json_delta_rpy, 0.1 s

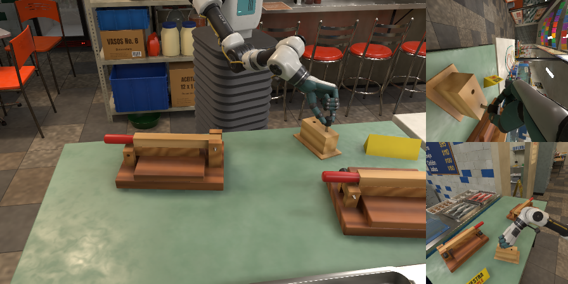R 716 -59 952, 71 -5 -70, 7 100 0, 6, tips 15 31 124, 16 60 125, 7 44 69, -10 40 61, -21 40 55. Base. Camera 1381 -745 1479, -75 34 -57, 41 91 0

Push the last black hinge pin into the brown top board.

{"arm": {"position": {"x": -0.7, "y": 0.1, "z": 15.5}, "grip": 0.00, "middle": {"middle_x": 0.1, "middle_y": 0.1, "middle_z": -1.8}, "ring": {"ring_x": 0.1, "ring_y": 0.1, "ring_z": -1.9}, "little": {"little_x": -0.5, "little_y": -0.2, "little_z": -1.6}}}
